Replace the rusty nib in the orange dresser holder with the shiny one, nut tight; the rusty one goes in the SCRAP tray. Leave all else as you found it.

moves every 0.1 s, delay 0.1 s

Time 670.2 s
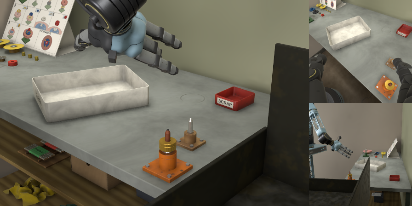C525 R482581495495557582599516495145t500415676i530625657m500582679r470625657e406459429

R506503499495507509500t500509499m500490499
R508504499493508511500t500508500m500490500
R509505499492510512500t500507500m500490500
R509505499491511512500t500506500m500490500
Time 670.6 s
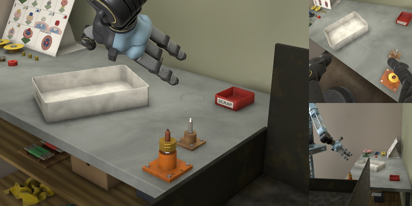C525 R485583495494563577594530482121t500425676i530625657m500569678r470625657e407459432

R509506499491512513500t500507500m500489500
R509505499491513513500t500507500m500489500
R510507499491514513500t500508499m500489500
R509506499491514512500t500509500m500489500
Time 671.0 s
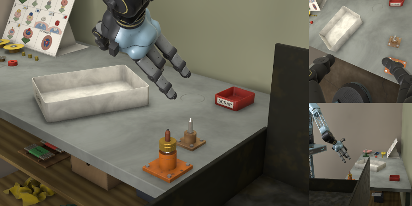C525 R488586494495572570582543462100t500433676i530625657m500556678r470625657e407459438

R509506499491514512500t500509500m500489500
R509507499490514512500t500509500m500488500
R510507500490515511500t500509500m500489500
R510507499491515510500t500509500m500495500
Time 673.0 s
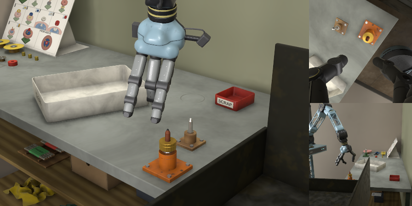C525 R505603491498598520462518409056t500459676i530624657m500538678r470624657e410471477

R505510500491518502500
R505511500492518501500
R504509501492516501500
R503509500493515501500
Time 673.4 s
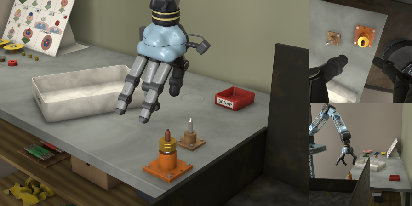C525 R507607491499600509440507420056t500459676i530624657m500538678r470624657e410477487

R502508500494513500500
R502507500495511500500
R501504500496508500500
R501503500497506500500
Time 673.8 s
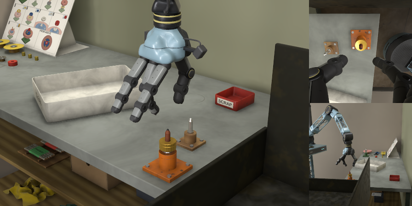C525 R508610491500600502428501431056t500459676i530624657m500538678r470624657e410481493

R500503500
R500501500
hold
hold
R500510500499506501500
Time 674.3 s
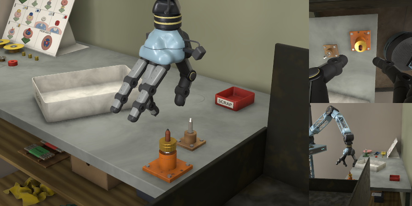C525 R508611491500600500426500433056t500459676i530624657m500538678r470624657e410482495

R501521499499511502500
R502533499498516503500
R502536498498518503500
R501536499498519503500
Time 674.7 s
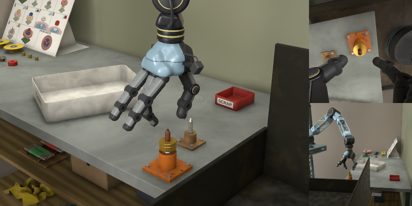C525 R509622491496600499414496449056t500459676i530624657m500538678r470624657e415490499

R501533499498517503500
R501527499498514502500
R501519499499509501500
R501510499500505501500
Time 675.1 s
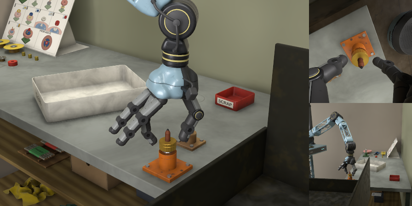C525 R509633491492600497406491467056t500459676i530624657m500538678r470624657e419500503

R500503499
R500500500500500500500
hold
hold
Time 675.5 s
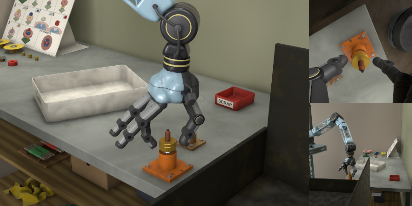C525 R509634491491600497405491469056t500459676i530624657m500538678r470624657e420501503

Rt500504500m500496500
R500499500t500505500m500495500
R500499500500499500500t500505500m500495500
Rt500505500m500495500
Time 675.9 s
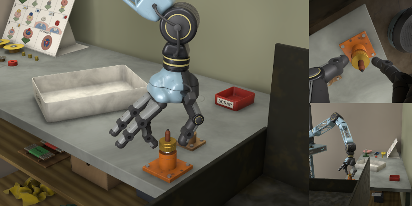C525 R509634491491600497406491468048t500463676i530624657m500534678r470624657e420501503

Rt500505500m500495500
Rt500505500m500495500
R500499500500499500500t500505500m500499500
Rt500505500
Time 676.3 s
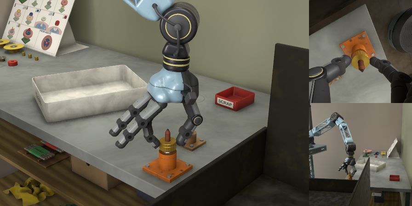C525 R509634490491600497406491467039t500468676i530624657m500530678r470624657e420501503

R500500500500499500500t500506498i500499501m500491497r500499501
R500500500500498500500t500516495i500495504m500473491r500495504
R500500500500495500500t500526490i500493506m500459482r500493506
R500499500500491500500t500528488i500492506m500456479r500492506
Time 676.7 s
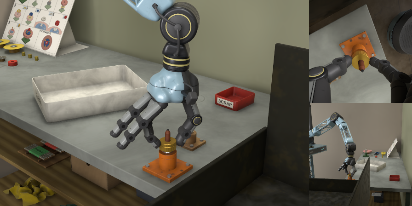C525 R509634490491600497407491464035t500470676i530620660m500528678r470620660e420500502

R500499501500485500500t500529488i500492506r500492506
R500499501500478500500i500492506r500492506
R499499501500471500500i500492505r500492505
R500499500500468500500i500492505m500456479r500492505
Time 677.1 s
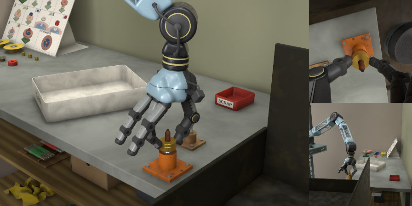C525 R509634491493600495421491439033t500471675i530611668m500528677r470610668e420499501

R500499500500467500500i500492505r500492505
R500499500500469500500i500492505r500492505
R500499500500479500500i500492504r500492504
Rt500525490i500492504m500459481r500492504
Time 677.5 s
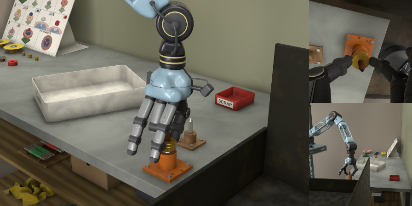C525 R509634491496600492451491413033t500471675i530601673m500528677r470601673e420496498

R500499499t500522492i500493503m500463484r500493503
Rt500523492m500462484
Rm500463484
R500499499500491500500t500517494i500492503m500471489r500492503
R500499500500475500500t500512496i500494503m500479493r500494503
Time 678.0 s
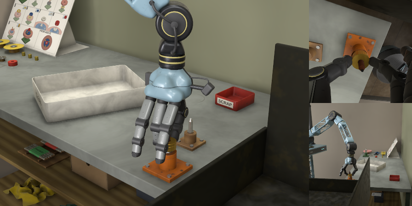C525 R509634491496600492453491412033t500471675i530594676m500528678r470594676e420495497

R500499500500460501500t500514496i500498501m500477492r500498501
R499499500500451501500t500516495i500503499m500474491r500503499
R499500500500448500500t500518494i500504498m500471489r500504498
R499499499500447500500t500520493m500469488
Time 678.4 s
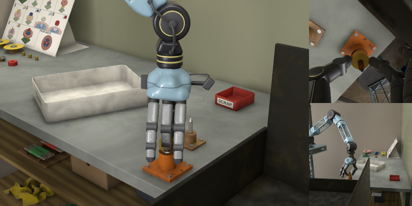C525 R509634491500600491508491401034t500470675i530591678m500527678r470591678e420490491

R499499499500447500500i500502499m500470488r500502499
R500499499501447500500r500502499
R500499499501448500500t500519494i500501500m500471489
R500499499500449500500
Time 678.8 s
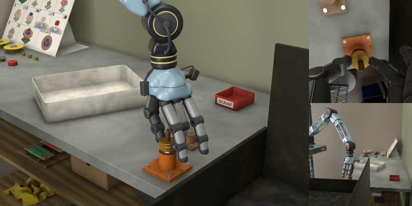C525 R509634491506600494573491432034t500470675i530593677m500527678r470594676e423485479

R500500499500449500500
R500499499500449500500
R500499499501449500500
R500499499501449500500
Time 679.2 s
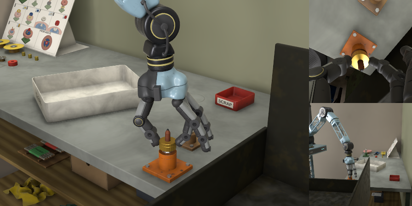C525 R509634490509600499600491498034t500470675i530594677m500527678r470594676e426482466

R501499499501449501500
R501500499500449501500
R501499500501449500500
R501499500501449500500
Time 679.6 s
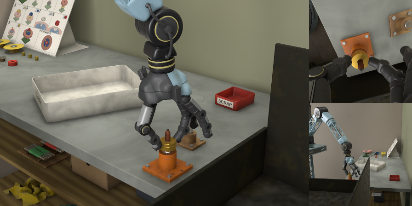C525 R509634490507600505576492564034t500470675i530594677m500527678r470594676e431483450

R502499500501449500500
R502499500501449500500
R502499500501449500500
R502499501501449500500
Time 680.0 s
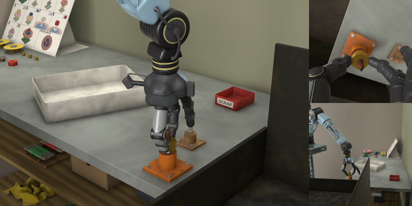C525 R509634490502600508514492599034t500470676i530594677m500527678r470594676e436488437

R502499501501449500500
R502499501501449500500
R502499501500450500500
R502499502500450500500
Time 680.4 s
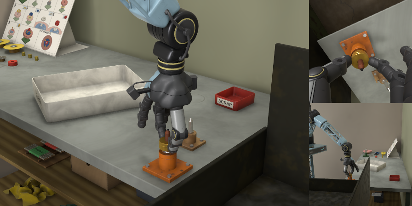C525 R509634490496600507445491583034t500470675i530594677m500527678r470594676e440495428

R502499502500449500500
R502499502501449501500
R501499502500449500500e509519487
R501499502500449500500
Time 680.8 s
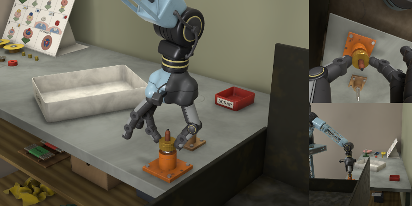C525 R509634490491600502404491527034t500471675i530594677m500528678r470594676e444503422

R501499502500450500500
R501499502500454500500
R500499502500461500500
R500499502500477500500
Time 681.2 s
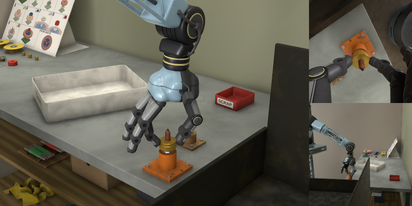C525 R509634490492600496408491461034t500472675i530594677m500529678r470594676e446507420

hold
hold
R500500500500500500500
hold
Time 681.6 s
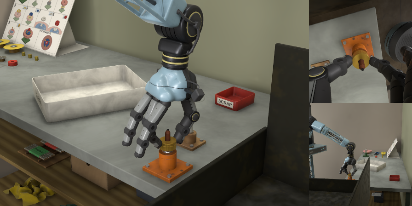C525 R509634490493600495415491449034t500471675i530594677m500529678r470594676e446508420

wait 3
R500499501500501500500t500510497m500483494
R500499502500502500500t500501500m500498500
Rt500499500m500500501
R500499501500503500500m500499500
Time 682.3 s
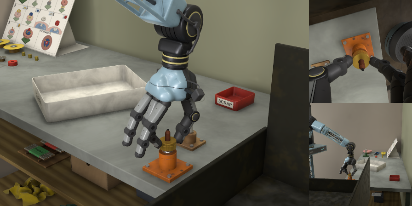C525 R509633490493600495414491449036t500471676i530594677m500531679r470594676e446508420

R499500501500505500500t500499500m500499499
R499500501500509500500t500499500m500499499
R500500500500521500500t500495500i500502499m500503499r500502499
R500500499500535500500t500493500i500516492m500504499r500514493
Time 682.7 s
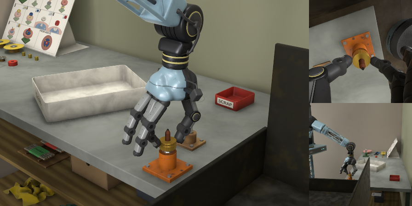C525 R509633491492600496410491458039t500469676i530594677m500532679r470594676e446507421

R500500499500545500500i500520489r500517491
R499500499500549500500t500497500i500518489m500501500r500520488
R499500500500551500500i500513490r500517488
R499500499500551499500i500511491r500512491e492484508
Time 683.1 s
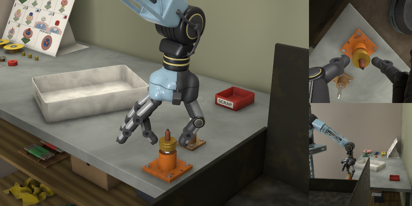C525 R509633490492600501402492519048t500464676i530614666m500535678r470614665e443501424

R500500499500551499500i500508493r500507494
R500499499500551500500i500505496
R499499500500551500500r500502498
R499500500500551500500i500501499
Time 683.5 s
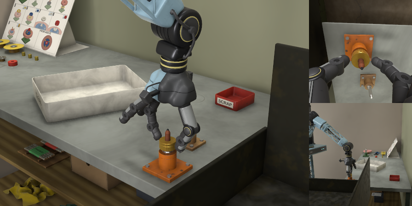C525 R509633490496600506440492580048t500464676i530624657m500535678r470624658e440494430

R499500500500551500500
R499500500500551500500
R499499500500551500500
R498500500500551500500
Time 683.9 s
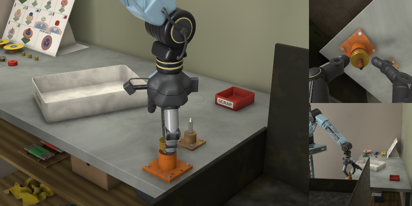C525 R509634490501600508508492599048t500464676i530624657m500535678r470624657e435488440

R499500500500551500500
R500500500499551500500
R499499500499551500500
R499500501499550500500
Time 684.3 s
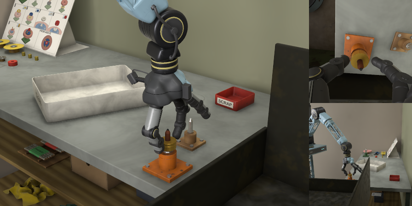C525 R509633490506600505572492569048t500464676i530624657m500535678r470624657e430483453

R500500501500550500500e490497533
R500500501499551500500
R500500500499551500500
R500500501499551500500
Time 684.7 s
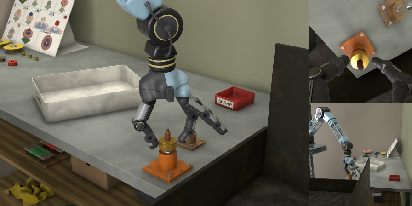C525 R509633490507600500600493504048t500464676i530624657m500535678r470624657e426483467

R500500500499551500500
R500500500499551500500
R500500501499551499500
R500500501499552499500
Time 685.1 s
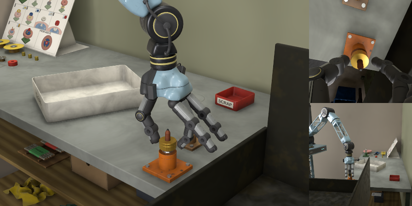C525 R509633490505600495577493436048t500464676i530624657m500535678r470624657e422485481

R501500500499552500500e495511526
R501500500499553500500
R501501499499553500500
R500500500500553500500
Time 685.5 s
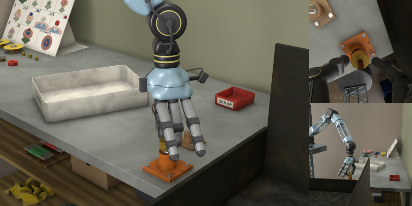C525 R509633491501600492513492401048t500464676i530624657m500535678r470624657e421491491

R500500500500553500500
R501500499499553500500
R501501499499553500500
R500500500499552500500
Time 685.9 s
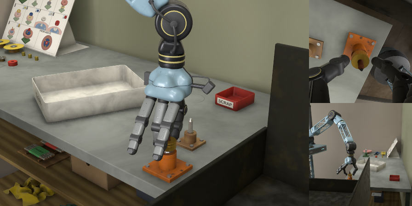C525 R509633491495600494442492419048t500464676i530624657m500535678r470624657e420496499

R500499499500547500500
R500500499500537499500
R501500499500521499500
R500500499500507500500
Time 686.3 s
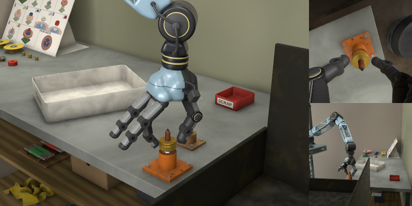C525 R509633491493600498406493467048t500464676i530624657m500535678r470624657e419500503

R500500500
hold
hold
hold
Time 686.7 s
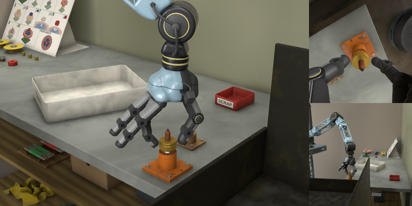C525 R509633491493600498405493469048t500464676i530624657m500535678r470624657e419500503

Rt500502500m500497500
Rt500505500m500495500
R500500499500499500500m500495500
R500500499500498500500t500505500m500495500
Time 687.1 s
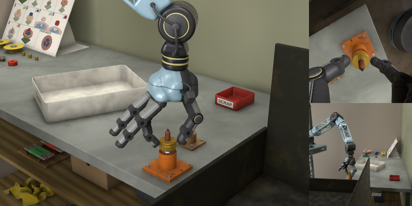C525 R509633491493600498406493468041t500467676i530624657m500531678r470624657e419500503

R500500500500495500500t500505500m500499500
R500500500500491500500t500501500m500499500
R499500500500478500500t500506498i500497503m500488497r500497503
R499500500500465500500t500513495i500494505m500477492r500494505
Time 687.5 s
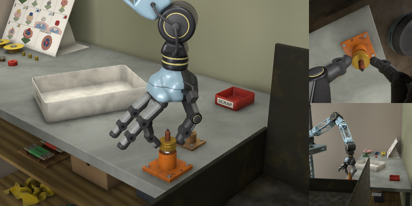C525 R509634490493600497412492454037t500469676i530624657m500529678r470624657e419499502

R499500501500455500500t500519494i500493506m500471489r500493506
R500499500500449500500t500519494i500492506r500492506
R499499500500447500500t500519494i500492506m500472490r500492506
R499499500500446500500i500492506r500492506
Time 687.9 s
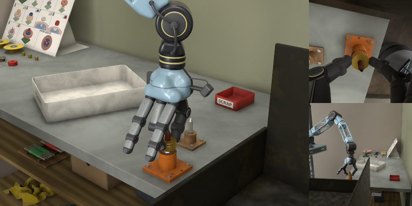C525 R509634491497600493461493408034t500470675i530615665m500527677r470615665e420494496

R499499500500447501500i500492505r500492505
R499499500500447501500i500492505r500492505
R499499499500446500500i500492505r500492505
R499499499501446500500i500492505r500492505
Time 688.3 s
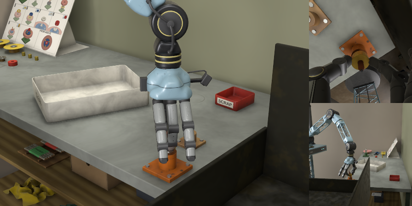C525 R509634491503600493535492407034t500470675i530605671m500527678r470605671e421488488

R499499498501447500500i500492504r500492504
R499499498500448500500
R499499498500449500500
R500499498500449500500i500497501r500497501
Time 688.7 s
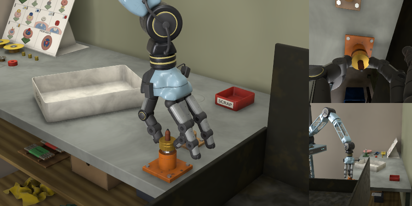C525 R509634491507600496589492455034t500470675i530597675m500527678r470597675e423484476

R500499497501449501500
R500499497501449501500
R501499497501449500500
R501499498501449500500
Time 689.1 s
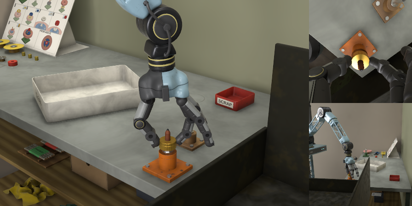C525 R509634491507600502596492525034t500470675i530595676m500527678r470595676e428482462

R501499498500449500500
R502499498500449500500
R502499498501449500500
R502499498501449500500
